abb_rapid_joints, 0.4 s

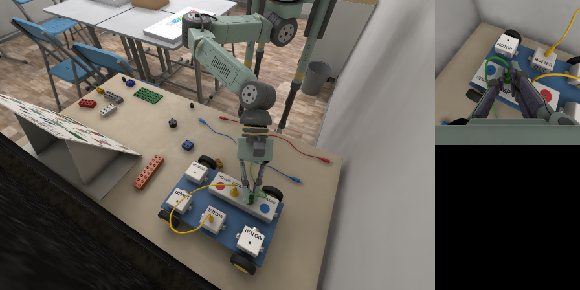R joints 44 99 -91 102 -114 53 49, 892 120 875, 66 24 -71, 35 -94 0, 11. Torso joints 589. Camera 1122 130 1357, -56 -25 -79, -41 91 0
MoveAbsJ [44.5,98.7,-91.0,102.0,-113.9,53.2,48.6], vmax, fine, tool0;
g_MoveTo 10.7;
Set_torso [588.7];

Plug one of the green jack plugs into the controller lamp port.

MoveAbsJ [44.5,98.7,-90.9,102.0,-113.8,53.3,48.6], vmax, fine, tool0;
g_MoveTo 23.9;
